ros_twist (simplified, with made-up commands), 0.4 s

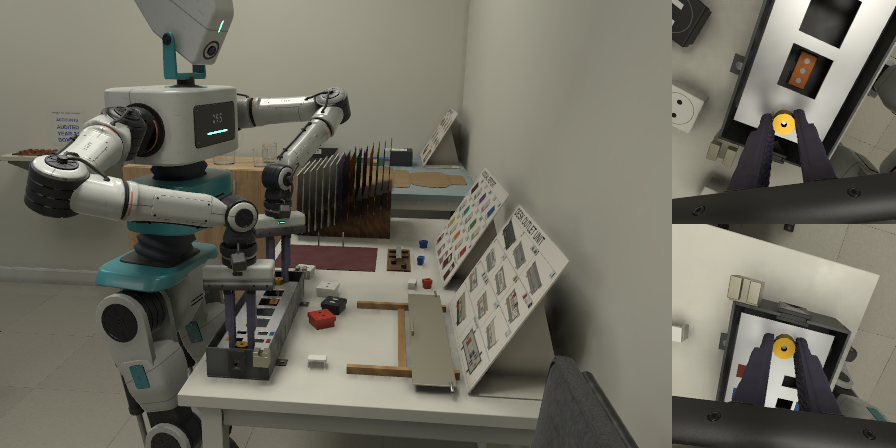R 358 -337 55, 0 0 -100, -96 -29 0, 24. L 291 21 55, -1 0 -100, -75 -67 0, 23. Base. Camera 822 -1288 579, -27 93 -26, 96 28 1

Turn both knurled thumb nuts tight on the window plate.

right_twist: {linear: {x: 0.001, y: 0.001, z: 0.000}, angular: {x: 0.01, y: -0.01, z: -1.49}}
right_gripper: {position: 0.014}
left_twist: {linear: {x: 0.000, y: 0.000, z: 0.000}, angular: {x: 0.00, y: -0.01, z: -1.49}}
left_gripper: {position: 0.014}
cmd_vel: {linear: {x: 0.000, y: 0.000}, angular: {z: 0.000}}
